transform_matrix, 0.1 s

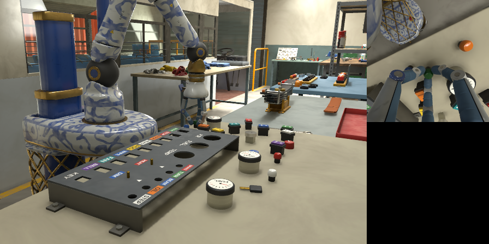R 330 187 34, 0 0 -100, 82 58 0, 17, tips 0 -15 146, 14 9 146, -15 9 146. Base. Camera 847 -855 322, -46 85 -24, 88 48 1
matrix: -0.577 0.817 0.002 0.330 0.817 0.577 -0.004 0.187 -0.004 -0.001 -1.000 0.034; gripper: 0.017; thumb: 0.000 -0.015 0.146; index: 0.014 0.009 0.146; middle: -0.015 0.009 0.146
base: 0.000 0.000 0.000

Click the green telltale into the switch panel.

matrix: -0.572 0.820 0.003 0.337 0.820 0.572 -0.004 0.170 -0.004 0.000 -1.000 0.063; gripper: 0.002; thumb: 0.000 -0.008 0.144; index: 0.007 0.004 0.142; middle: -0.007 0.005 0.142
